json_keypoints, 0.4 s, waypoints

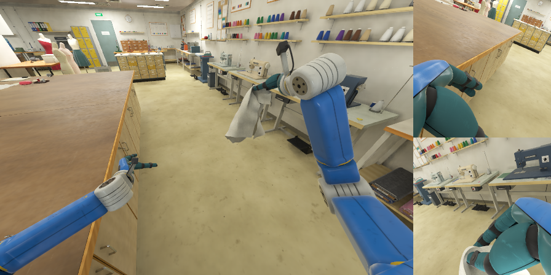R 650 -185 1252, 65 59 -48, 67 -74 0, 0, tips 17 41 124, 17 55 125, 6 45 63. L 562 272 968, 78 -38 -50, -44 -90 0, 96, tips 15 12 123, 21 -106 124, 4 -106 125. Base. Head 0 36. Camera 141 0 1403, 81 0 -59, 0 -100 0
{"right": {"points": [572.1, -255.6, 1309.8, 643.3, -177.6, 1251.8, 656.7, -192.5, 1251.7], "thumb": [16.8, 40.7, 123.5], "index": [17.2, 55.5, 125.5], "middle": [6.3, 44.8, 62.8]}, "left": {"points": [469.0, 317.1, 1028.7, 537.1, 219.6, 968.6, 587.6, 324.0, 968.4], "thumb": [15.1, 12.0, 123.1], "index": [21.2, -105.6, 124.2], "middle": [4.1, -106.2, 125.3]}, "base": [0.0, 0.0, 0.000], "head": [0.002, 0.630]}

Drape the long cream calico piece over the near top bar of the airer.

{"right": {"points": [571.3, -255.1, 1310.3, 642.5, -177.2, 1252.3, 655.9, -192.1, 1252.3], "thumb": [16.5, 52.8, 119.1], "index": [19.1, 40.5, 119.4], "middle": [6.2, 44.8, 62.8]}, "left": {"points": [468.4, 317.2, 1028.8, 536.6, 219.7, 968.8, 587.1, 324.1, 968.6]}, "base": [119.8, 2.6, 0.047]}
